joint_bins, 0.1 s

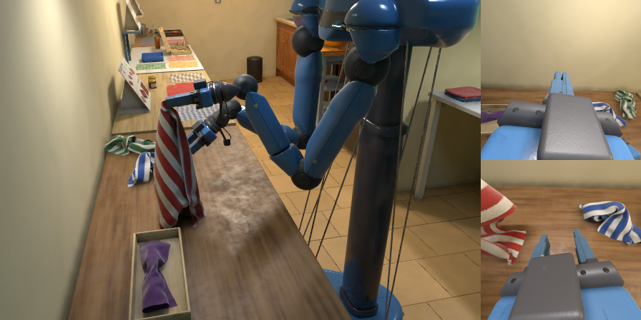R joints -6 -5 129 -2 -72 -7, 542 -180 966, 79 3 -62, 15 -98 14, 50. L joints -33 17 132 -27 -71 14, 578 2 1201, 98 -13 -16, -13 -99 0, 2. Torso joints 658. Base. Camera 600 1163 1540, -17 -89 -42, -98 20 -2

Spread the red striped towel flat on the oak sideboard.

129 118 131 129 144 130 135 126 129 120 128 134 131 0 128 128 128 128
